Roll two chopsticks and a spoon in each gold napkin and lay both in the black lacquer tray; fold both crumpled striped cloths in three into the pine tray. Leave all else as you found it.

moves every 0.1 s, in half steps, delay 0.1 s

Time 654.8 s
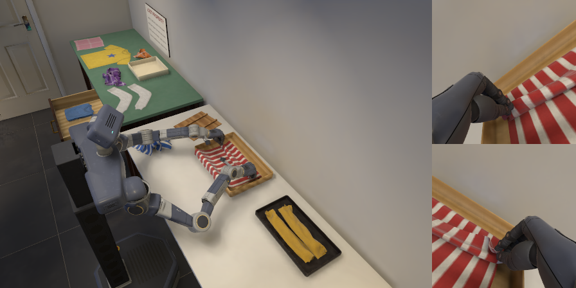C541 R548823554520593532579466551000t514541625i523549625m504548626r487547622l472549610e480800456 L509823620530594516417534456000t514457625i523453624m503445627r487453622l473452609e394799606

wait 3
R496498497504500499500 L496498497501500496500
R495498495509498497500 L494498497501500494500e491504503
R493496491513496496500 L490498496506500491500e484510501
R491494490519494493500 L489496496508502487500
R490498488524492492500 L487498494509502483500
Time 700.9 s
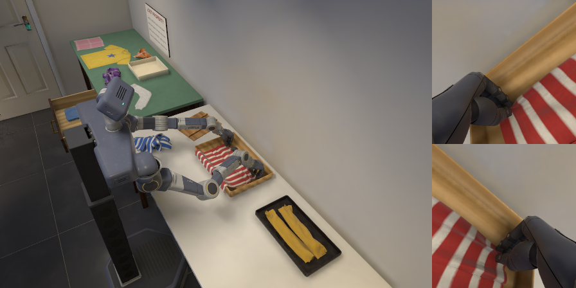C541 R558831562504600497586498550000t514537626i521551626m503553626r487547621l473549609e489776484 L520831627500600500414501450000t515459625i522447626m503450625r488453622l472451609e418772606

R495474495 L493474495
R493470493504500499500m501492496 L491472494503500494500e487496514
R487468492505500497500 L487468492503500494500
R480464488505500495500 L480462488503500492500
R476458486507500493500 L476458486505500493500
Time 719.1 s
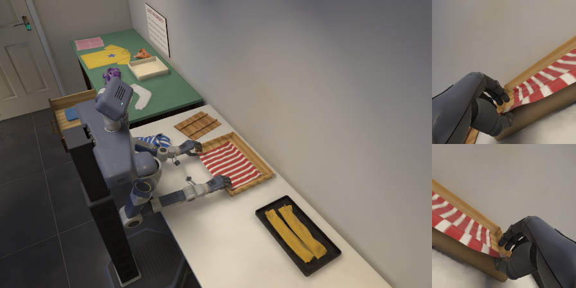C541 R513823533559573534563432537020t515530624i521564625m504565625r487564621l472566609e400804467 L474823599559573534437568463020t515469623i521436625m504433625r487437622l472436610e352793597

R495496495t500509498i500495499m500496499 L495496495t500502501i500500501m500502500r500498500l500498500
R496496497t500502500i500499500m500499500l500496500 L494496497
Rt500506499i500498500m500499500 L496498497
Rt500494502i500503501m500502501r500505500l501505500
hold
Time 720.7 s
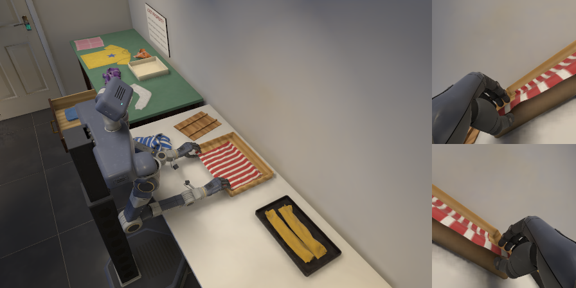C541 R512825532565566538557425534020t515529625i521564625m504564625r487565621l473566609e401804461 L473825598565566538443575467020t515471624i521436626m504436625r487435622l472433610e352793596

R506500503 L510498504502500498500
R504496501500500498500 L506494503502500498500e501506494
R502490500 L500490500
R500488500 L498486500
R498490498 L500488498
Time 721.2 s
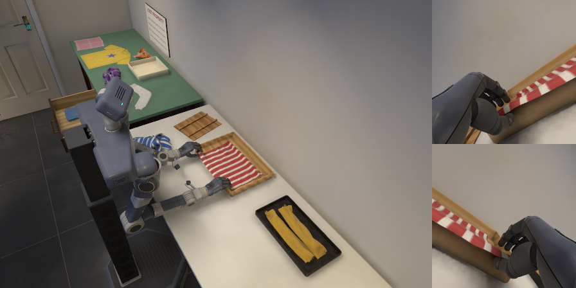C541 R514824533566564539556424533020t515529625i521564625m504564625r487565621l473566609e402805461 L475824600566564539445577468020t515471624i521436626m504436625r487435622l472433610e353795595

R498494498
hold
hold
L498498500
hold
L498502498
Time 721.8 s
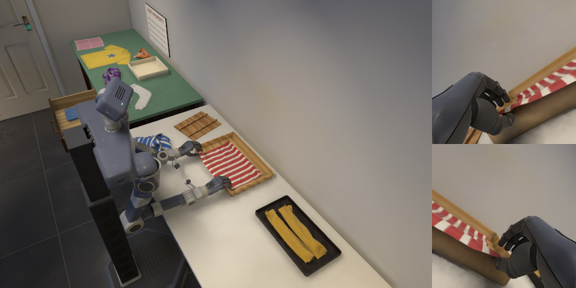C541 R514823533566564539556424533020t515529625i521564625m504564625r487565621l473566609e402805461 L475823600566564538445577468020t515471624i521436626m504436625r487435622l472433610e352794595

L498506498
L496508497
L496510497
L496510497
L499508496
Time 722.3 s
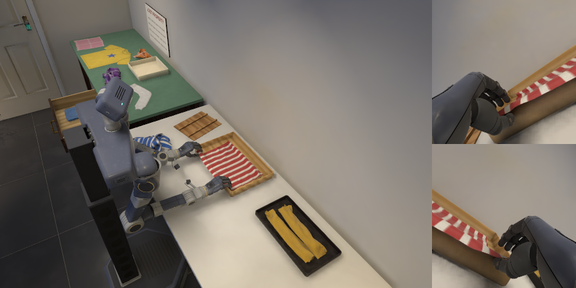C541 R514823533566564539556424533020t515529625i521564625m504564625r487565621l473566609e402805461 L474825600566564538445577468020t515471624i521436626m504436625r487435622l472433610e353794595

L498502498
hold
hold
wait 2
R496500497t500506500i500495500m500495500r500495500l500495500 L496498497t500495500i500507500m500505500r500505500l501506500
R495500495 L493496495
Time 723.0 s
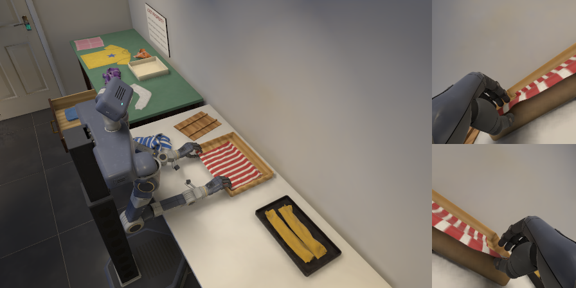C541 R514823533566564539556424533020t515529625i521564625m504564625r487565621l473566609e402805461 L474826599566564538445577468020t515471624i521436626m504436625r487435622l472433610e353794595

R493498495t500506500i500495500m500495500r500495500l500495500 L493494495t500495500i500507499m500505500r500505500l500506499
R494498497t500506500i500495500m500495500r500495500l500495500 L493494495t500496500i500508499m500505500r500506500l500506499
R496500497t500505500i500495500m500495500r500495500l500495500 L495496495t500496500i500507499m500505500l500506500
R496502497t500505500i500495500m500494500r500495500l500495500 L496496497t500496500i500506500m500505500r500506500
R496502497t500506500i500494500m500494500r500495500l500495500 L496496497t500495500i500507499m500506500r500506500l500505500
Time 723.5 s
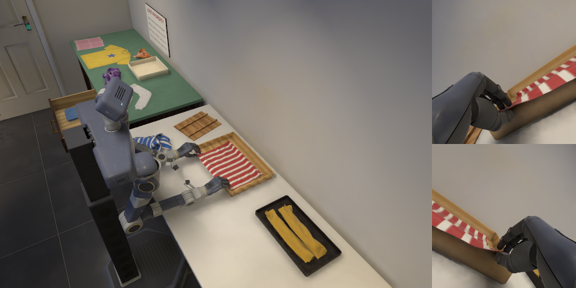C541 R513823533566564539555424533004t515538625i521557626m504556626r487557622l473558609e401804461 L473825598566564538445577468005t515464625i521445626m504443626r487444622l472443609e352794596

R497500495t499506500i500494500m500494500r500495500l500495500 L498496498t499494500i500508498m500506500r500506500l500506500
Rt500508499i500493499m500493499r500495500l500495500 Lt500493499m500507499r500506500
Rt500508497i500495498m501495498r500495500l500495500 Li499505499m500503499
Rt501517495i499490497m501492497 Lt501487496i498508497m500505497
Rt502524492i499488496m501490496 Lt501480493i498511496m501507496
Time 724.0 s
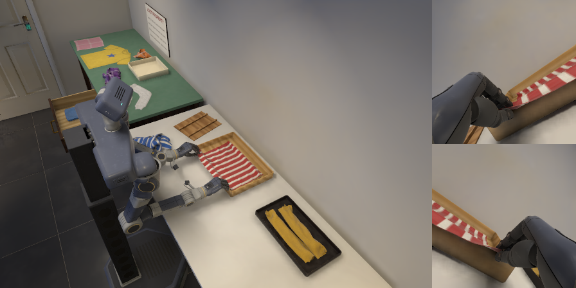C541 R512823532566564539555423533000t515539626i521551626m503552627r487549622l472551609e401804460 L472824598566564539445577468001t515464626i522449626m504448627r487452622l472450609e351794596

Rt502527491i499488495m501490495 Lt502476491i498513495m501508496
R498502500i498487495m501490495
hold
Rm501490495
hold
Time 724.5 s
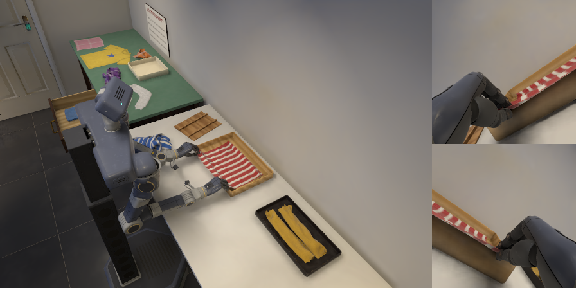C541 R512823532566564539555423533000t514541626i521551626m503552627r487547622l472549609e401804460 L472824598566564538445577468000t514463626i520449626m504449626r487453622l472451609e351794596

Ri499487495
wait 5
Re492496513
hold
Re491498517
hold
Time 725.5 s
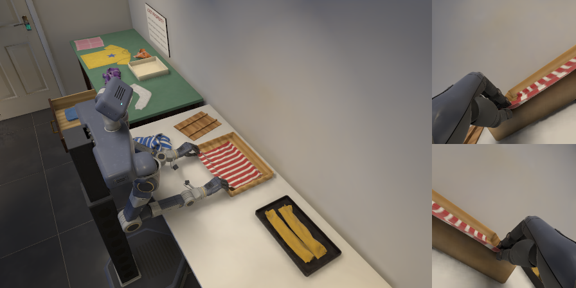C541 R512823533566564539555423533000t514542626i522550626m503552627r487547622l472549609e400804462 L472824598566564538445577468000t514463626i520449626m504449626r487453622l472451609e351793596

hold
R500500498e494496511 L500496500
R500496498e496498511 L502490500
R502488500500502502500e501500504 L504484503500500502500
R504478503499502504500e506502499 L506478503497500504500
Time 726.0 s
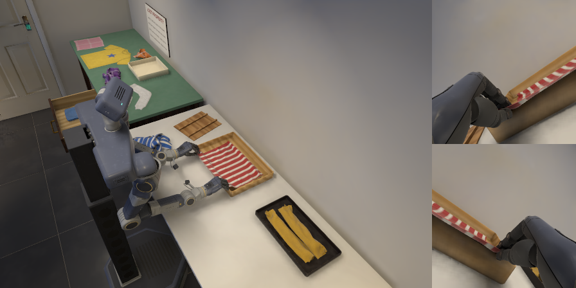C541 R513823533566564538556424533000t514542626i522550626m503550627r487547622l472549609e399803464 L473823598566564538444577468000t514463625i520449626m504450626r487453622l472451609e351793596

R508474503499500504500e510504500 L506472503497500504500
R510472504497500504500 L508470503
R511472504497500506500 L511470504497500504500
R517470507497500506500 L517470509497500508500
R524468514497500508500e545516500 L522468512496500510500
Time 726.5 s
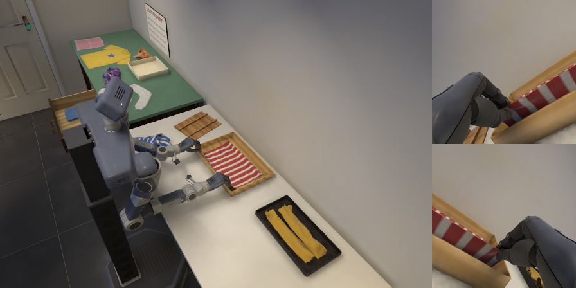C541 R515816534563568537559427534000t514542626i522550626m503549626r487547622l472549609e402804465 L475816600564568537441573466000t514463625i520449626m504450626r487453622l472451609e352794596

R530468517494500509500e562520496 L528468517494500509500
R531470520494500511500e574520494 L531472520494500511500
R533476520494500513500e587516490 L533476520494500511500
R535482520492500513500 L533480520492500513500t503478492
R535486520492500513500 L533486520491500515500
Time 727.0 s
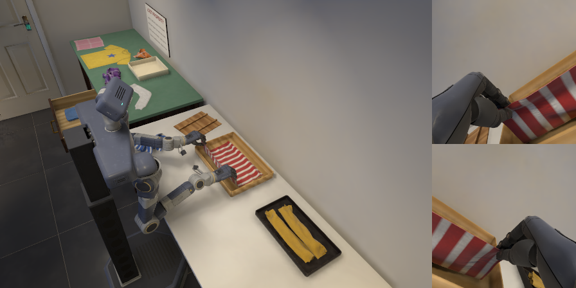C541 R524809539556576532566435538000t514542626i522550626m503549626r487547622l472549609e419809464 L483809605556576533434565462000t514463625i520449626m504450626r487453622l472451609e360794600

R535490522491500515500 L535490520491500515500
R537492523491500517500 L535492522491500515500
R539492523491500517500 L537492523491500515500
R539492523491498517500 L537492523491500517500
R537496523491498517500 L537496523489500516500
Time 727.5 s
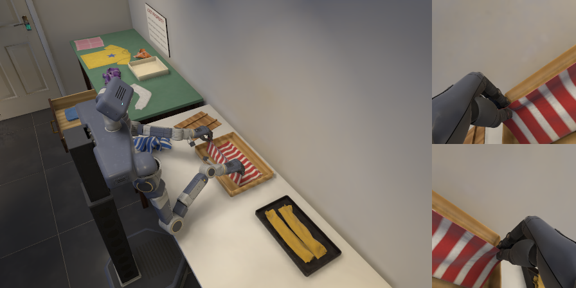C541 R534807546544586525575449543000t514542626i522550626m503549626r487547622l472549609e448807461 L493807611544586525425551457000t514463625i520449626m504450626r487453622l472451609e374786611

R537500523491500517500 L535502522489500516500
R537506523491500515500 L535508520491500515500
R537512523491500515500 L535510520491500515500
R535516520491500517500 L535514522491500515500
R535516520491500515500 L533516522491498515500e549464510
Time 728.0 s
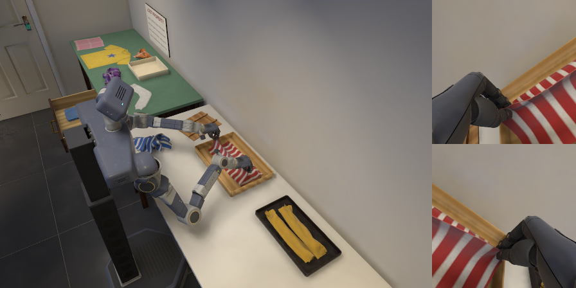C541 R544810552530594518581466547000t514542626i522550626m503549626r487547622l472549609e468799465 L503809617530594517419534453000t514463625i520449626m504450626r487453622l472451609e388776618

R533518520491500515500 L531520520491500515500
R530520517491500515500 L530520517491500515500
R528522517492500513500 L528524517492500513500
R528526517492500513500 L526526517494500513500
R524528516494500513500 L524526514494500513500
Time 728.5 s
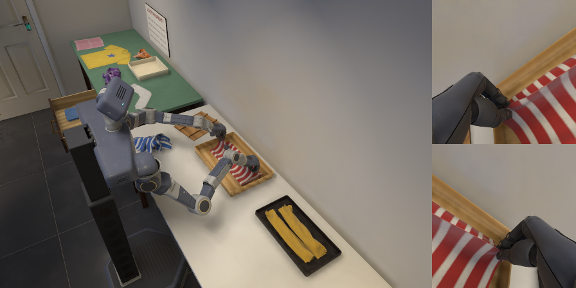C541 R552816557516598509585481549000t514542626i522550626m503549626r487547622l472549609e480790473 L511816622516598509415519451000t514463625i520449626m504450626r487453622l472451609e401768619

R522526514494500511500 L520526514494500511500
R519526509494500509500 L516526511494500511500
R515524509494500509500 L515526509494500509500
R513524508494500509500 L515524509494500509500
R513524508494500509500 L511524508494500509500
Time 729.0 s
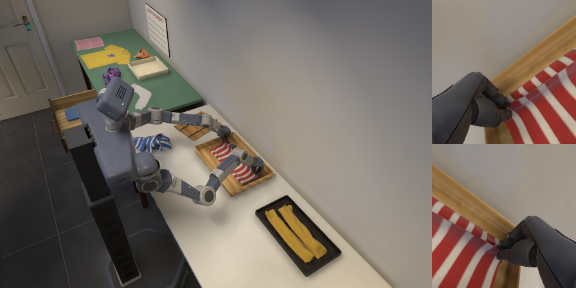C541 R558824560505600503586494550000t514542626i522550626m503549626r487547622l472549609e485782481 L516824626506600503414506450000t514463625i520449626m504450626r487453622l472451609e411766615

R509520506495500507500 L509518506497500508500
R506512503497500506500 L506512503497500506500
R502506500 L500506500
hold
hold
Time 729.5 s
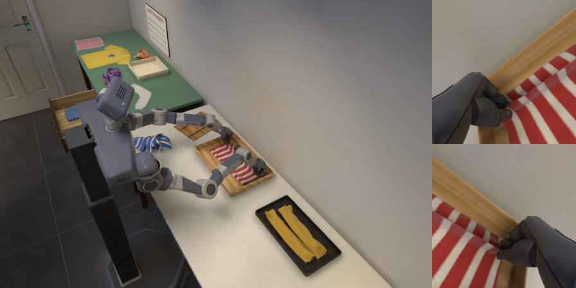C541 R560828562500600500586500550000t514543626i522550626m503549626r487547622l472549609e487778487 L518828627500600500413500450000t514463625i520449626m504450626r487453622l472451609e417765612

L498498500
hold
R498498498
L498498498
hold
Rt503517494i498492497m501496497r500503500l499503500 Lt503483494i500509497m500502498r500497500l499497500
R500500500t502501498i499504500m501507499r500508500l498511501 L500500500t502497498i501496500m500492500r500492500l498490501
R502500500t501485499i499515501m501514499r499519501l499517501 L502500500t501510499i501485501m500487500r500482501l500484501
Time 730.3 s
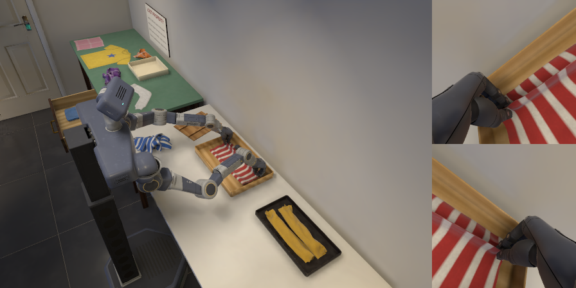C541 R560828562500600500586500550000t514543626i522551626m503550626r487548622l472549609e487778487 L519828627500600500413500450000t514463625i520449626m504450626r487452622l472450609e417765612

R504500503t502482499i500518500m501518499r500521501l501517500 L504500503t501514499i500482500m500484500r500482500l501483500
R506502503t502482499i500515498m500515500r501514500l501510499 L506500503t500514500i500485499m500487500l501489499
R508500503t500491500m500507500l501507499 L508502503t500507500m500493500r500493499l501493499
R508500503t500498500r500501499 L508500503t500502500
R506500503i500501500 L506500503
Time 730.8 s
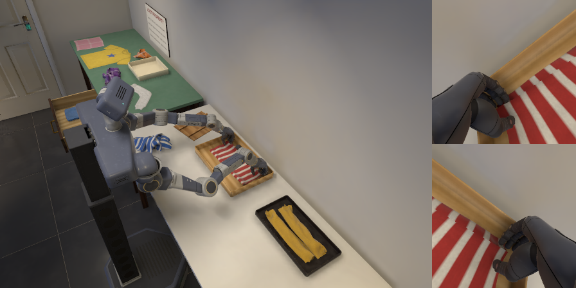C541 R562829563500600500587500550031t515524624i521569625m504570625r488570622l472569609e488776489 L520829628500600500413500450030t515476624i521431626m504431625r487432622l472430609e419765610

R506496503500500498500 L506496503
R506492503501500496500 L506492503503500496500
R504488503503500494500 L506488503503500494500
R502486500505500493500 L504488503503500492500
R498480498506500491500 L500480500506500491500e492494511
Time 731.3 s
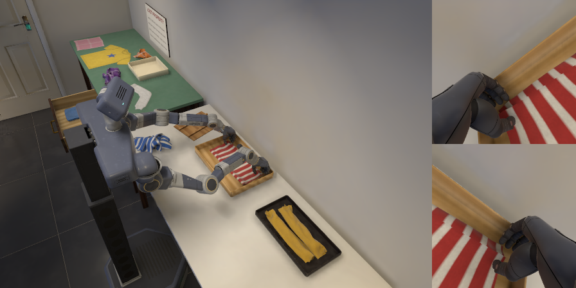C541 R564828564502600501586498550031t515524624i521570625m504570625r487570621l472572609e488774490 L523828629502600501413502450031t515476624i521430626m504431626r487430621l473429609e420764609

R495474495506500491500e502510478 L494474497508500489500
R493466495506500489500 L491466494508500487500
R489460492508500487500 L489462492506500487500
R487458494509500485500 L489458492506500487500
R489462494508500487500 L489458494508500487500
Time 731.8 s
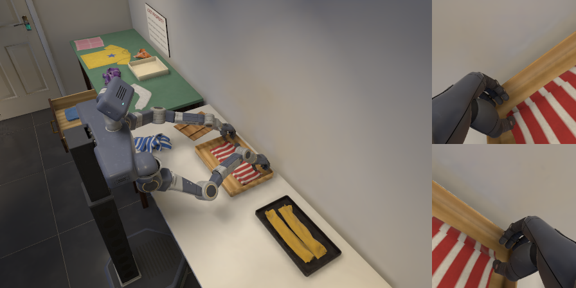C541 R563820564512599507586486550031t515524624i521570625m504570625r487570621l472572609e488779483 L522820629513599507414515451031t515476624i521430626m504431626r487430621l473429609e414764614

R491470494506500489500 L491468494506500489500
R495478495503500492500 L494478497503500492500
R496488497503500496500 L496486497503500496500
R498492498
hold
